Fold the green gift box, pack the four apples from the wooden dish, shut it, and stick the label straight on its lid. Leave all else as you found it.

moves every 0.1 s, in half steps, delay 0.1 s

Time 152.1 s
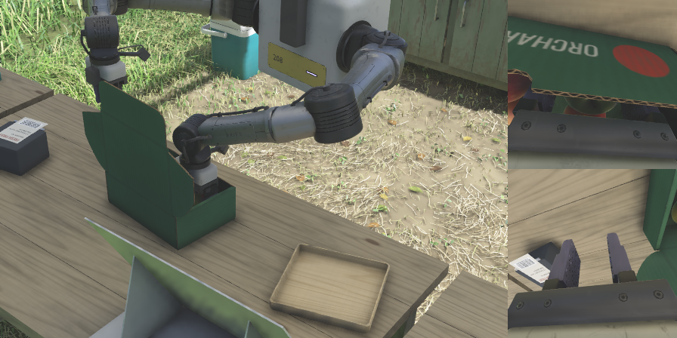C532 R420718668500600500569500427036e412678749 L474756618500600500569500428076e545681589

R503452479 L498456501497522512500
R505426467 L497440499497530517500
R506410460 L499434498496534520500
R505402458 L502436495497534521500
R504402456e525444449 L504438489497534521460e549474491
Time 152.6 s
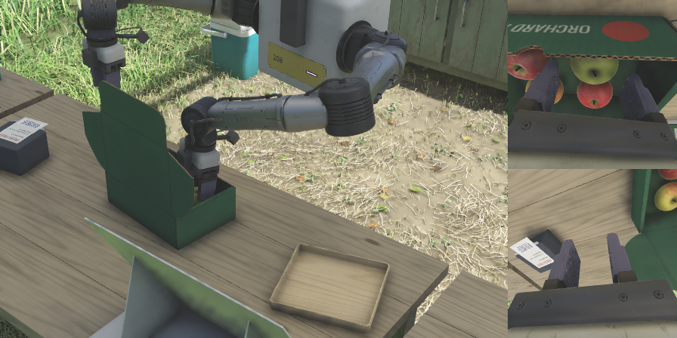C532 R421702661500600500569500427036e414672743 L474744618487599499551506414076e551676587

R507404453e532440445 L509446481497534521460e554480488
R511408447500500500464e542430443 L512450473496536520460
R517424432e549438431 L516458464496536520460
R525440420 L521462459497534521462
R530466409 L526470452497534521500
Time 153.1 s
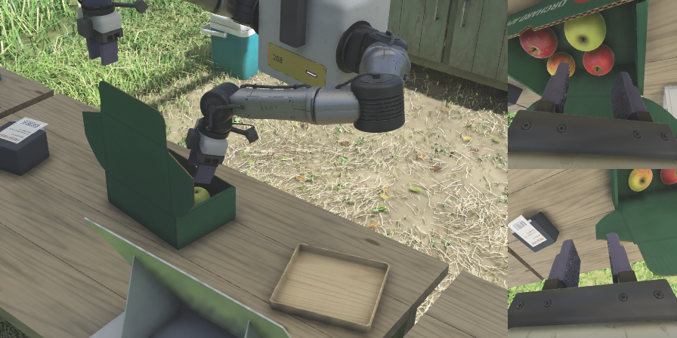C532 R424679647501600501569500427036e424656728 L477731611469595502521509403049e565672584

R533486401498498501500 L528472447496534520500
R537498399 L528474445496534520500
R535502400 L526472446497534521500
R531504411 L528472445497536521500
R526504424 L526472446497536521500
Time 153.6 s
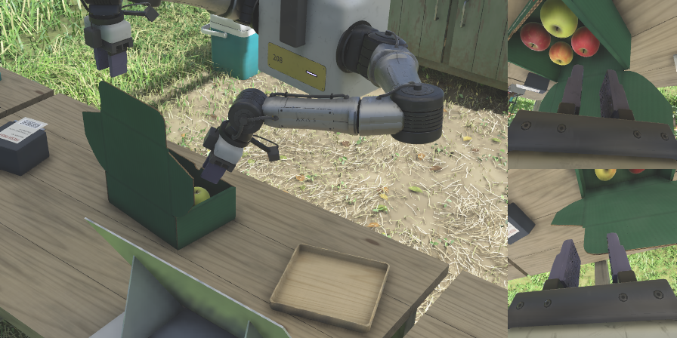C532 R432676622501600500569499428031e441654702 L483723598454588512489507401024e584677581

R520502442 L521474446496534520500
R513502461 L517476446496534520500e537512503
R505502482 L510478445496536520500
L503476444495536522500
R496500500 L492478444495536522500
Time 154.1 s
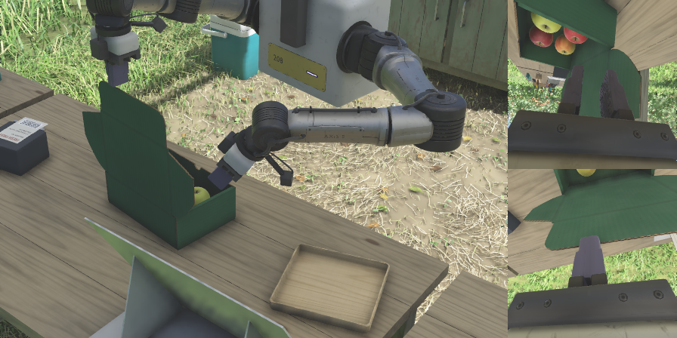C532 R437676612501600500569499428000e464657684 L488717583445579525458500409024e595681582

L487482444497534521500
L485484449497530517500
L486486456496526515500
L488490468497520512500
L492496477498512510500
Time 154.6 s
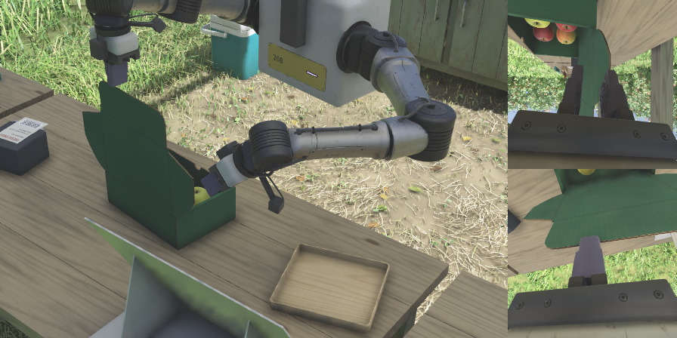C532 R436676611500600500569500428000e464657683 L485712571441571539436488424024e590686581

L495498489498506505500
hold
hold
hold
R501516502
R503530503
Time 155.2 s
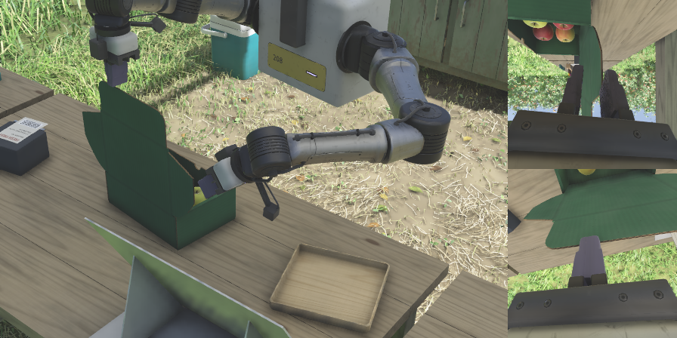C532 R436676611500600500569500428000e464657683 L484712569440569541434486427024e587687581

R510528513e432500543
R523518520
R531522528
R531530530502500499500
R534538531
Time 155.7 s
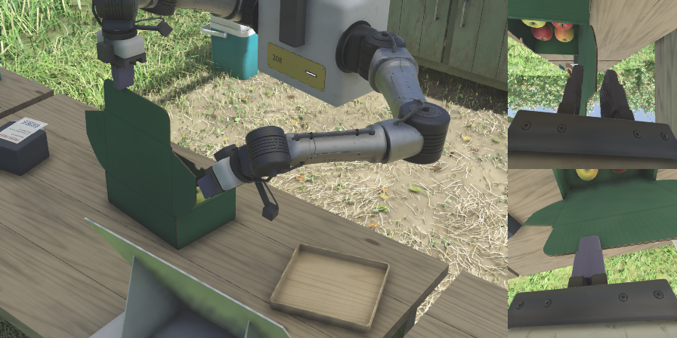C532 R440679615500600499569499428000e449656693 L484712568440569540434485426024e587687581

R535550532
R536566534
R532584531e458530528
R527578525
R516568515
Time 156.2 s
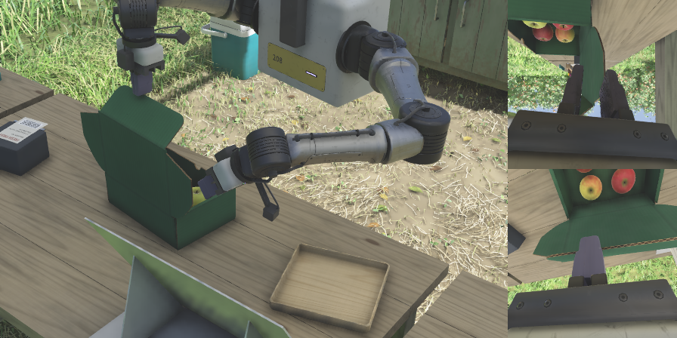C532 R448689623500600500569500428000e439659702 L484712569440569540434486426024e587687581

R507566506
R500552500
R492492493
R483432483
R463416462
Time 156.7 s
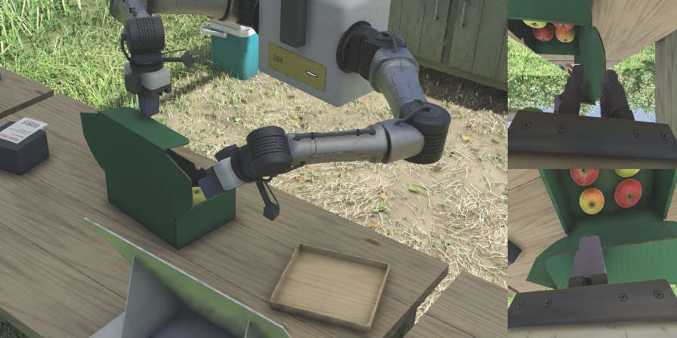C532 R450700624500600500569500428000e435664704 L484712569440569540434486426024e587687581

R443444443
R436496437
R443540443
R463546464
R484524485
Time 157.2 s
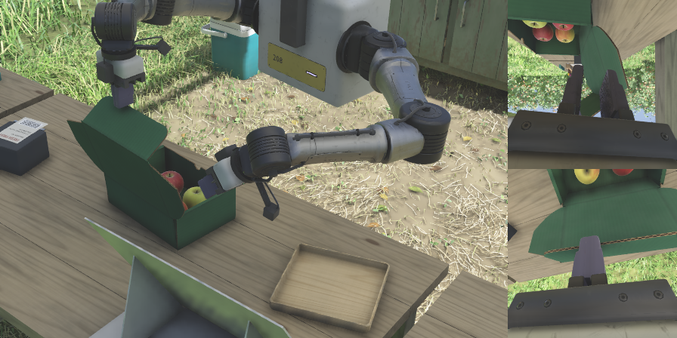C532 R437691612501600500569500428000e449663691 L484712569440569540434486426024e587687581

hold
hold
hold
hold
hold
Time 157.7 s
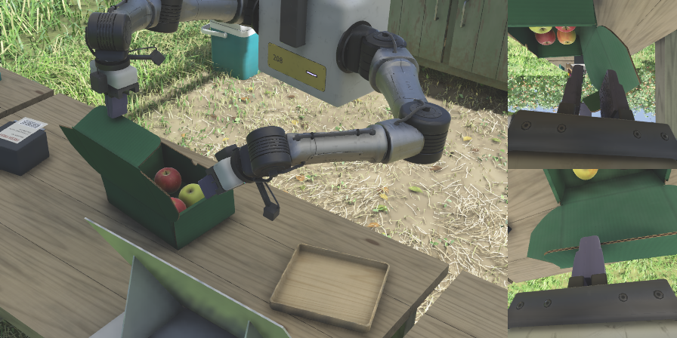C532 R435694610500600500569500428000e451665688 L484712569440569540434486426024e587687581

hold
hold
hold
hold
hold
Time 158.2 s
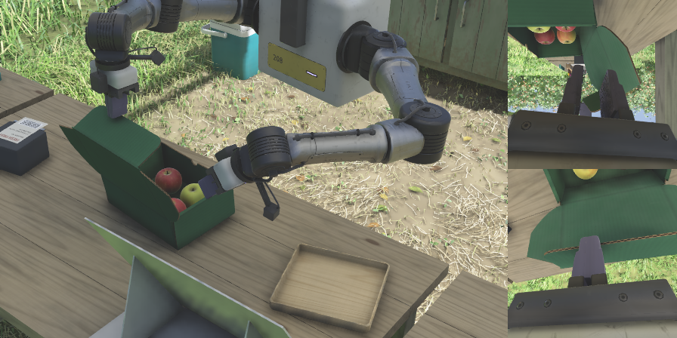C532 R435694610500600500569500428000e451665688 L484712569440569540434486426024e587687581

hold
hold
hold
hold
hold
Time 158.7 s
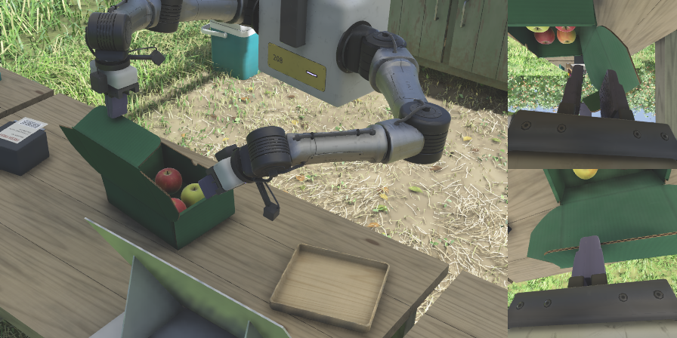C532 R435694610500600500569500428000e451665688 L484712569440569540434486426024e587687581

hold
R509500509e483490515
R517496518
R525492526
R528490527
R530486530
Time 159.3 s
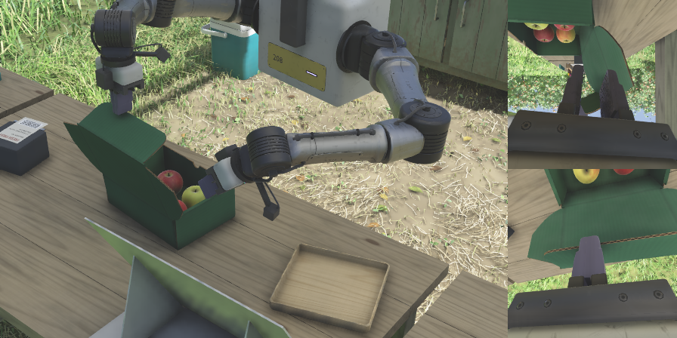C532 R438693613500600500569500428000e447663693 L484712569440569540434486426024e587687581

R530480530
R528474527
R524466522
R516456515
R507450506e514470502
